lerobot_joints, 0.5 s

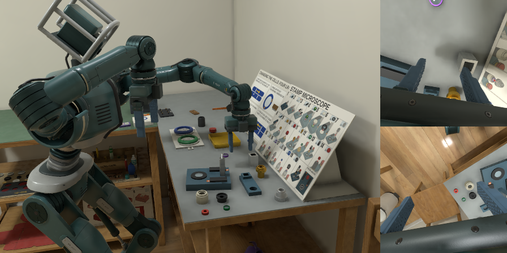R joints 133 58 -100 116 -58 104 -120, 343 -241 289, 0 -1 -100, 0 100 -1, 110. L joints 97 20 -105 67 -78 81 -27, 568 119 75, -1 -1 -100, 95 30 -1, 61. Torso joints 299. Base. Camera 659 -1148 616, -20 92 -33, 98 19 -5
{"right_j1.pos": 132.5, "right_j2.pos": 58.0, "right_j3.pos": -99.6, "right_j4.pos": 116.2, "right_j5.pos": -57.9, "right_j6.pos": 104.3, "right_j7.pos": -119.8, "right_grip.pos": 100, "left_j1.pos": 97.1, "left_j2.pos": 20.1, "left_j3.pos": -105.1, "left_j4.pos": 67.1, "left_j5.pos": -78.1, "left_j6.pos": 81.0, "left_j7.pos": -27.3, "left_grip.pos": 55, "t1.pos": 299.4, "forward.pos": 0.0, "left.pos": 0.0, "turn_left.pos": 0.0}

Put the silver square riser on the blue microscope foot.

{"right_j1.pos": 132.5, "right_j2.pos": 58.0, "right_j3.pos": -99.6, "right_j4.pos": 116.1, "right_j5.pos": -57.9, "right_j6.pos": 104.3, "right_j7.pos": -119.8, "right_grip.pos": 100, "left_j1.pos": 95.1, "left_j2.pos": 14.5, "left_j3.pos": -104.3, "left_j4.pos": 50.2, "left_j5.pos": -77.3, "left_j6.pos": 83.2, "left_j7.pos": -34.7, "left_grip.pos": 55, "t1.pos": 299.4, "forward.pos": 0.0, "left.pos": 0.0, "turn_left.pos": 0.0}
